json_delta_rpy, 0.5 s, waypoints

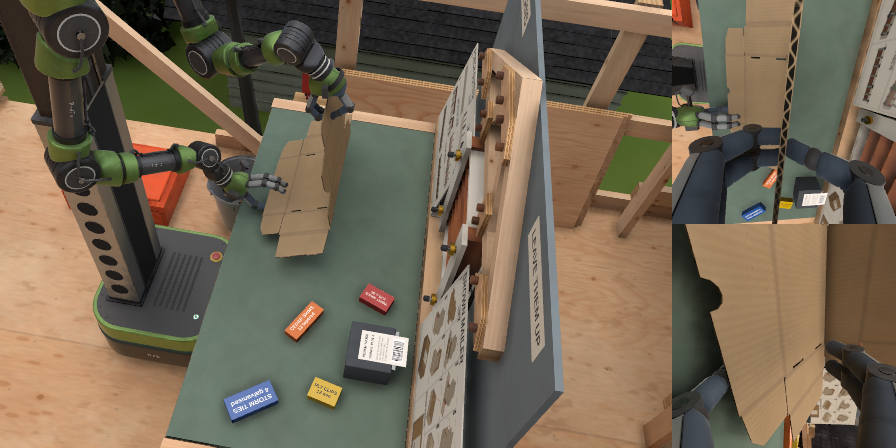R 444 -70 84, 97 0 -26, 26 0 97, 90, tips 0 -54 145, 12 53 147, -12 53 147. L 570 1 351, 12 0 -99, 99 1 12, 0, tips 0 8 129, 12 -7 129, -12 -7 129. Base. Camera 703 -1162 1472, -5 60 -80, 98 16 6

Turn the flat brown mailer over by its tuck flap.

{"right": {"position": {"x": -23.8, "y": -0.7, "z": -0.1}, "grip": 0.71, "thumb": {"thumb_x": 0.0, "thumb_y": -0.1, "thumb_z": 0.0}, "index": {"index_x": 0.0, "index_y": 0.5, "index_z": -0.3}, "middle": {"middle_x": 0.0, "middle_y": 0.8, "middle_z": -0.2}}, "left": {"position": {"x": 36.1, "y": -0.2, "z": -59.5}, "rotation": {"roll": -0.2, "pitch": 10.3, "yaw": -0.1}, "thumb": {"thumb_x": 0.0, "thumb_y": -11.8, "thumb_z": -8.0}, "index": {"index_x": 0.0, "index_y": 7.1, "index_z": -4.0}, "middle": {"middle_x": 0.0, "middle_y": 7.1, "middle_z": -4.0}}, "base": {"forward": -0.1, "left": -0.2, "turn_left": 0.0}}
